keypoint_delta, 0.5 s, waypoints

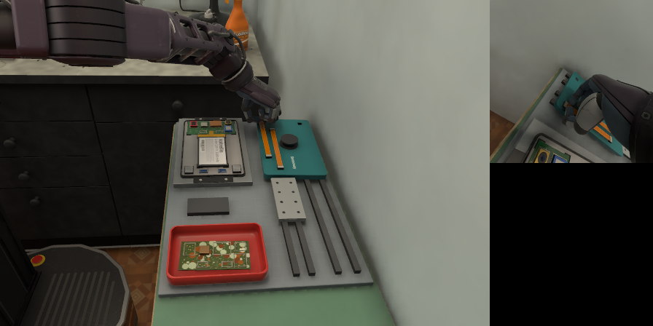R 57 407 662, 4 100 0, 100 -4 5, 0, tips 14 29 90, 16 46 91, 5 37 61, -8 34 54, -18 33 49. Base. Camera 1317, 3 61 79, 100 -5 0

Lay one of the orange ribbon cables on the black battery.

R452482483493499501502499501t500500500i500500500m500500500r500500500l500500501 B500500500
